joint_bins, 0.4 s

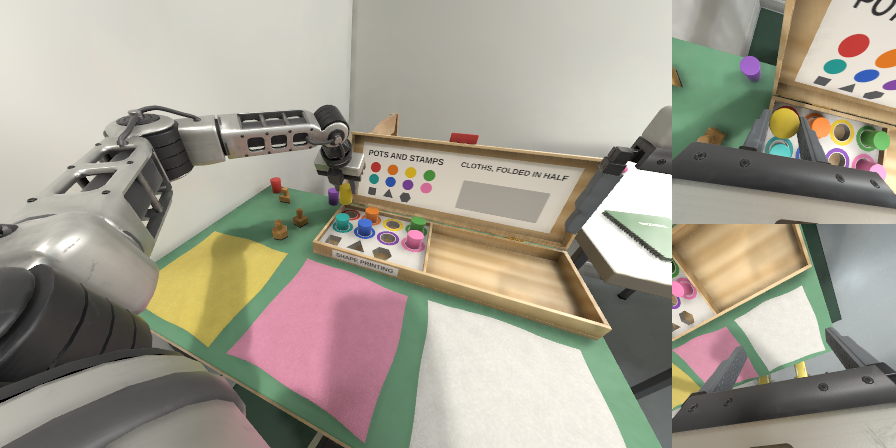R joints 123 27 -102 85 -61 97 -123, 452 -111 249, 0 0 -100, 0 -100 0, 110. L joints 101 58 -100 90 -107 69 49, 580 358 119, 49 12 -86, 24 -97 0, 37. Torso joints 234. Base. Head 36 36. Camera 111 52 403, 65 48 -59, 59 -81 0

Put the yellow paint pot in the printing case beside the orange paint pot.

128 128 128 128 128 128 128 255 124 90 131 118 125 132 145 74 128 128 128 128 128 128
